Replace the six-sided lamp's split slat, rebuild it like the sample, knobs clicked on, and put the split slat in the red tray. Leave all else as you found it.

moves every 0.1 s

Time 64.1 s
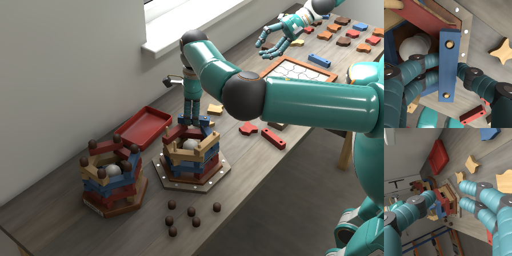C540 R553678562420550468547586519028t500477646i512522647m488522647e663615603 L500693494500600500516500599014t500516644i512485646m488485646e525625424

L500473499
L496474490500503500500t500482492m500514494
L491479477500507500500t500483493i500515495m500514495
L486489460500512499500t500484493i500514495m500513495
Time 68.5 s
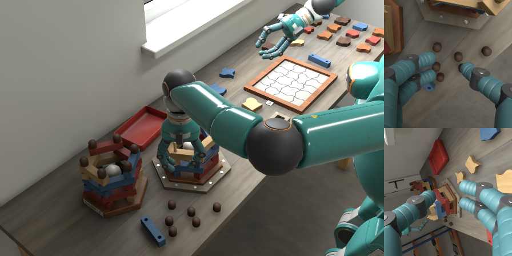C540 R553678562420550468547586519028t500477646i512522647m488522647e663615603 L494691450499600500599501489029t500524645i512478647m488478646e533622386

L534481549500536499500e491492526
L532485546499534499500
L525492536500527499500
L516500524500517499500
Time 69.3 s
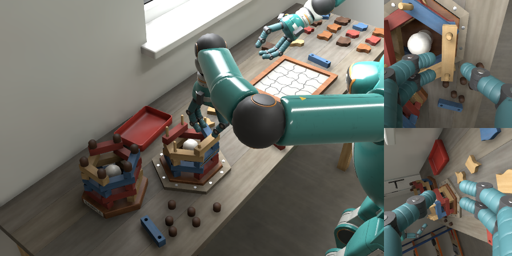C540 R553678562420550468547586519028t500477646i512522647m488522647e663615603 L509685472499600500578500437029t500524645i512478647m488478646e528620400

L500507499
L500514499
L501521499
L501523500t500497500i500502500m500502500
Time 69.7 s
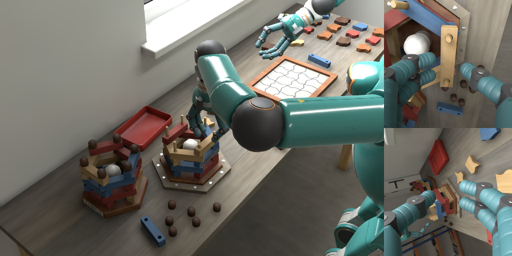C540 R553678562420550468547586519028t500477646i512522647m488522647e663615603 L510691472500600500578500437029t500524645i512478647m488478646e528623399

L500519500t500493499i500505499m500505499
L499511500t500498500i500503500m500503500
L500505500t500496500i500504500m500504500
L500502500t500497501i500504501m500503501
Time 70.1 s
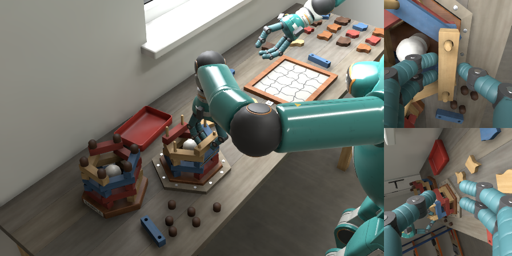C540 R553678562420550468547586519028t500477646i512522647m488522647e663615603 L510696472500600500578500437021t500520645i512481646m488481646e528626400

Lt500499500i500501500m500501500
Lt500488495i500510496m500509496
Lt500479490i500517493m500517493
L500499500t500478489i500518493m500518493
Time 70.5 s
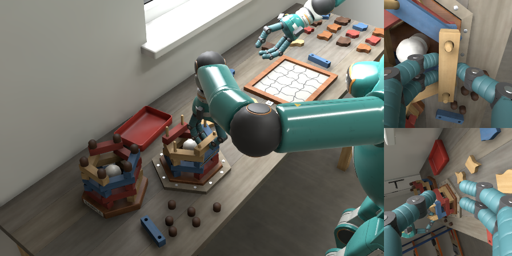C540 R553678562420550468547586519028t500477646i512522647m488522647e663615603 L510697472500600500578500437015t500515644i512484646m488484646e528626400

L500492500t500476487i500520491m500520492
L500484500
L500477500t500475487i500521491m500521491
L502474501500498499500
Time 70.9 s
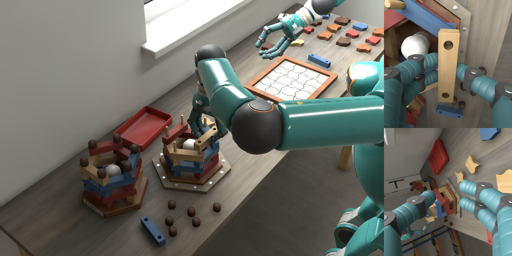C540 R553678562420550468547586519028t500477646i512522647m488522647e663615603 L510691472500600500578500437014t500515644i512484646m488484646e528623399

L508476505500492499500
L517483511500484500500e500489506
L532497520500472500500e498493514
L544511528501461500500
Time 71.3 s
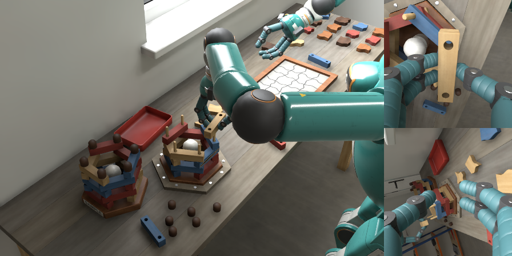C540 R553678562420550468547586519028t500477646i512522647m488522647e663615603 L517684476500600500591500458014t500515644i512484646m488484646e528619402

L548522530500456500500
L548526530500456500500
L546532529501457500500
L544538528501459500500
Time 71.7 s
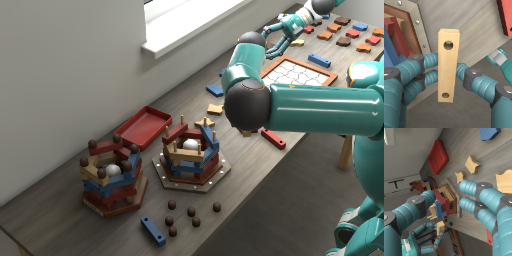C540 R553678562420550468547586519028t500477646i512522647m488522647e663615603 L538695489500600500598500521014t500515644i512484646m488484646e525624416

L537546523501465500500e499525535
L528552517501473500500
L516551509500484500500
L506544504
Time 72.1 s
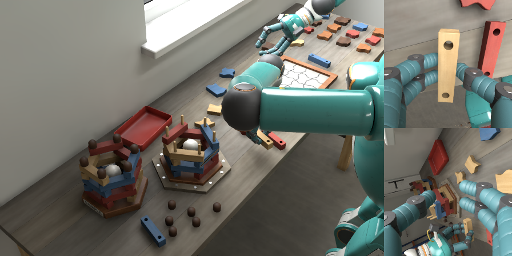C540 R553678562420550468547586519028t500477646i512522647m488522647e663615603 L550716497500600499582500557014t500515644i512484646m488484646e526637429

L501529500501499500500
L500515500
L500505500
hold
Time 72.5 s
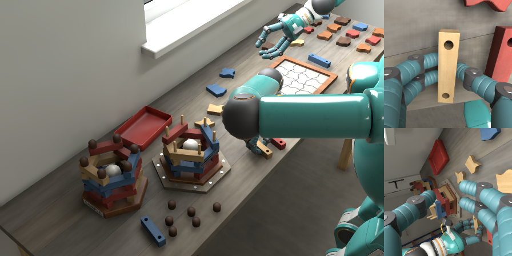C540 R553678562420550468547586519028t500477646i512522647m488522647e663615603 L550724497500600500581500558014t500515644i512484646m488484646e526642430

L500501500
hold
Lt500480491i500518493m500517493
Lt500492497i500507498m500507498
Lt500501500i500499500m500499500
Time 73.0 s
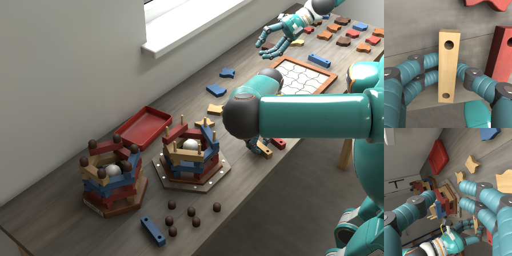C540 R553678562420550468547586519028t500477646i512522647m488522647e663615603 L550724497500600500582500558015t500516644i512484646m488484646e526642430

Lt500502500i500498500m500498500
Lt500503500i500497500m500497500
Li500497500m500497500
Lm500498500
hold
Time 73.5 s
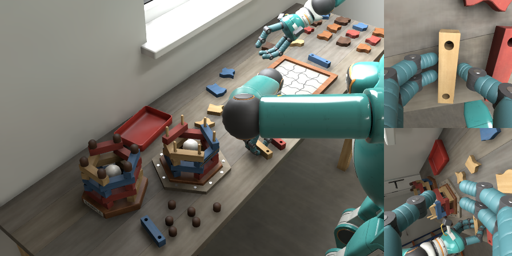C540 R553678562420550468547586519028t500477646i512522647m488522647e663615603 L550725497500600500582500558022t500519644i512480646m488480646e526643430

L500498500
L500487500t500501500i500499500
L499472500500499500500t500503500i500499500m500499500
L495458497500497500500t500503501i500499500m500498500
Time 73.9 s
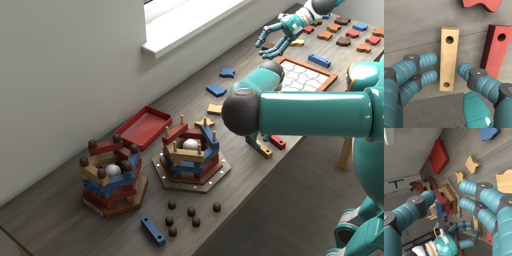C540 R553678562420550468547586519028t500477646i512522647m488522647e663615603 L550716497500600500581500559025t500521644i512479646m488479646e526639429

L489449494500495500500t500503501i500499500
L479449488499491500500t500502501m500499501
L469455482499487499500m500499501e500469472
L461463478500484499500
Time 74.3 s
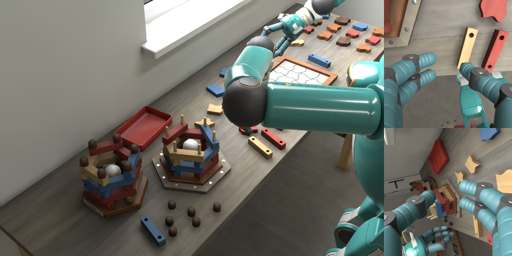C540 R553678562420550468547586519028t500477646i512522647m488522647e663615603 L539696491500600500571500571028t500523645i512478646m488477647e525626420

L456469476500482500500t500501500
L453475473499480500500
L452478472500479500500
L451483472500479500500i500499500
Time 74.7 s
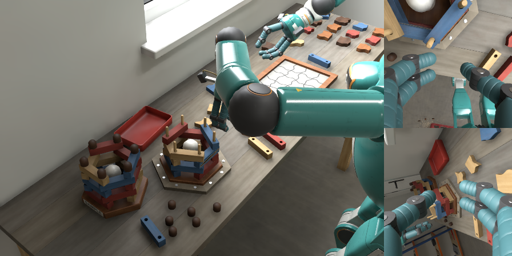C540 R553678562420550468547586519028t500477646i512522647m488522647e663615603 L519685479501600501547499589029t500524645i512478646m488477647e527620406

L450487472499479500500
L451492473499480501500
L455497474500481501500
L468506481500486501500
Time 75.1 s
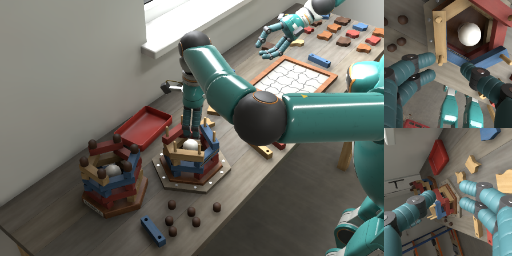C540 R553678562420550468547586519028t500477646i512522647m488522647e663615603 L499682468501600500519500598029t500524645i512477646m488477647e529619399

L483512490500492500500
L493510497
hold
hold
hold
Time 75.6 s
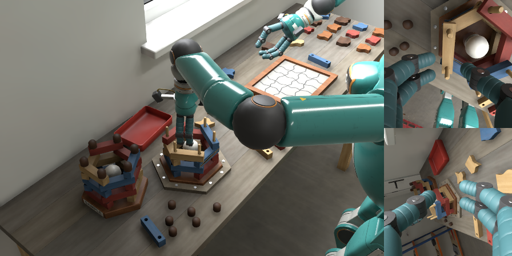C540 R553678562420550468547586519028t500477646i512522647m488522647e663615603 L496685467501600500515500599029t500524645i512477646m488477647e529621399

L500512500e500501501
L500524501
L499533501
L500535501t500497500i500503500m500503500
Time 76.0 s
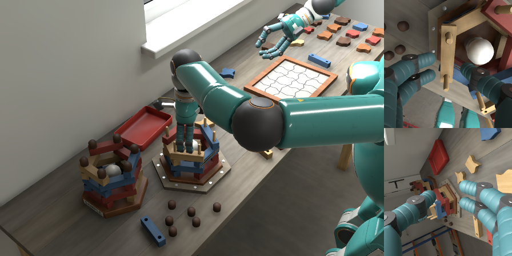C540 R553678562420550468547586519028t500477646i512522647m488522647e663615603 L496694467501600500515500599029t500524645i512477646m488477647e528624400

L500526500500500501500t500493498i500505499m500506498
L500514500t500498500i500502500m500504500
L500506500t500496500i500504500m500505500
Lt500498501i500503501
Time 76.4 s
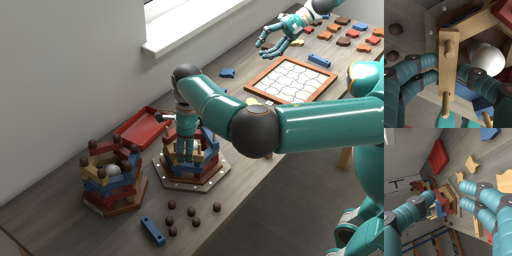C540 R553678562420550468547586519028t500477646i512522647m488522647e663615603 L496702467500600500515500599021t500520645i512481646m488482646e528627400

Lt500497500i500504500m500503500
Lt500494498i500504499m500505498
Lt500482492i500513495m500515494
L500497500t500472484i500521490m500523489
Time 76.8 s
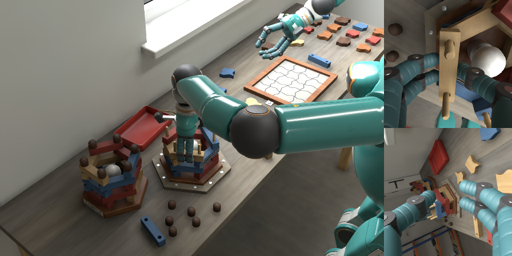C540 R553678562420550468547586519028t500477646i512522647m488522647e663615603 L496702467500600500515500599016t500516645i512484646m488484646e528627400

L500486500t500475487i500519492m500521491
L500473500t500476488i500519492m500521491
L500465500
L502464501500501500500t500477489
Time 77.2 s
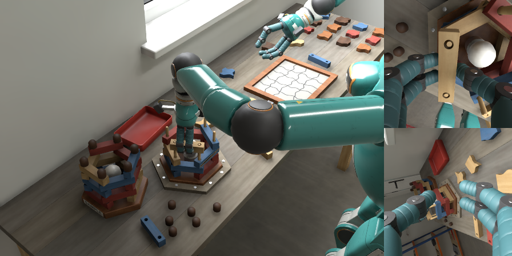C540 R553678562420550468547586519028t500477646i512522647m488522647e663615603 L496690467500600500515500599014t500515644i512484646m488484646e529621399

L513473505500507500500
L527485510500514499500
L544494517499522499500
L557500522500529500500e499495507
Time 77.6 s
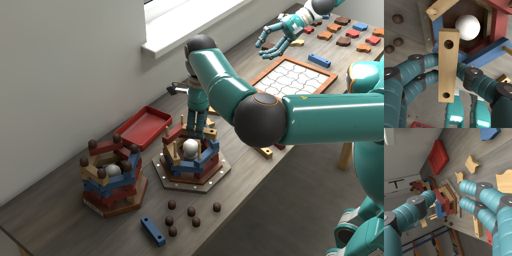C540 R553678562420550468547586519028t500477646i512522647m488522647e663615603 L507684471500600500534500594014t500515644i512484646m488485646e529619399

L562507523500531500500
L560515522500530499500
L552531519500527499500
L542545515500522499500
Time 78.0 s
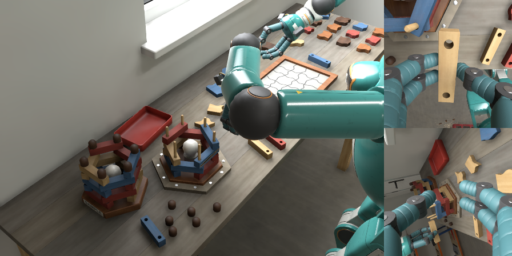C540 R553678562420550468547586519028t500477646i512522647m488522647e663615603 L533691480500600500571500570014t500515644i512484646m488485646e527622406

L528557510500514499500
L517561506500508500500e497533516
L508557503500504500500e499530511
L502546501e500525506
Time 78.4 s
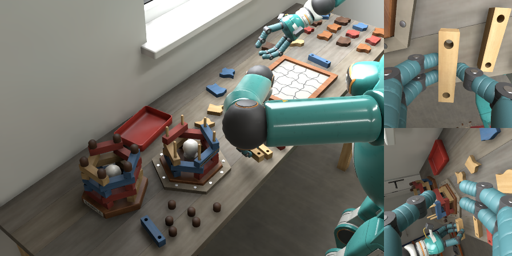C540 R553678562420550468547586519028t500477646i512522647m488522647e663615603 L541716484500600499581500558014t500515644i512484646m488485646e525636414

L500529500501500500500
L500514500t500478489i500518492
L500504499
hold
